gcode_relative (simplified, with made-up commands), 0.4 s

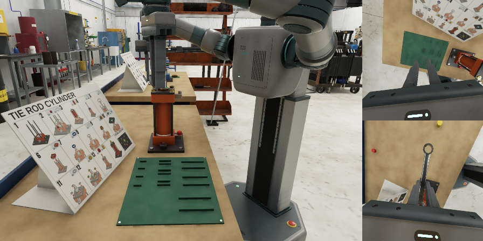R 503 -248 256, 0 0 -100, -92 38 0, 17. L 683 183 319, 0 0 -100, -15 -99 0, 25. Base. Camera 963 745 430, -50 -80 -33, -85 53 1

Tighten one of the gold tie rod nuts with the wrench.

T1 G91 G1 X0.1 Y-0.2 Z-1.4 A0.0 B0.0 C0.0 S0.0
T2 G91 G1 X0.3 Y-0.4 Z-0.1
